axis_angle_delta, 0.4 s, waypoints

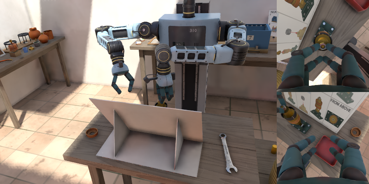R 449 -247 958, 47 33 -82, 58 -82 0, 36, tips 19 -26 131, 19 26 131, -19 26 131, -19 -26 131. L 469 -39 945, 0 0 -100, -86 -52 0, 13, tips 19 14 130, 19 -15 131, -19 -6 128, -19 6 128. Base. Camera 1336 197 1503, -80 -34 -50, -34 94 -9

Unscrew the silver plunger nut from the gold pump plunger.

right position: 0.0 0.0 0.0; gripper: 3.6; index: 0.0 0.0 0.0; middle: 0.0 0.0 0.0; ring: 0.0 0.0 0.0
left position: -0.9 -1.7 0.1; rotation: 0.00 0.00 1.00 63.3; gripper: 0.0; thumb: 0.0 -0.4 -0.1; index: 0.0 0.8 -0.2; middle: 0.0 0.0 0.1; ring: 0.0 0.0 0.1
base: 0.0 0.0 0.0
